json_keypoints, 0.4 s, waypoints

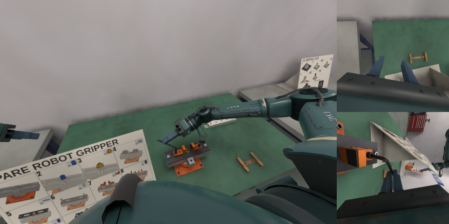R 374 -92 998, -11 90 -42, -34 37 87, 5. L 467 376 1104, 47 -15 -87, -30 -95 1, 48. Base. Head -17 43. Camera 109 -24 1426, 70 -22 -68, -29 -96 0
{"right": {"points": [387.1, -200.2, 1048.8, 377.9, -96.9, 987.1, 369.4, -87.6, 1009.0]}, "left": {"points": [410.6, 394.0, 1208.5, 456.8, 343.5, 1104.3, 476.8, 408.0, 1103.8]}, "base": [0.0, 0.0, 0.000], "head": [-0.299, 0.749]}

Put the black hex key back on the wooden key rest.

{"right": {"points": [388.5, -200.8, 1063.5, 376.3, -97.0, 1003.6, 369.4, -89.8, 1021.0]}, "base": [0.0, -0.1, 0.000]}
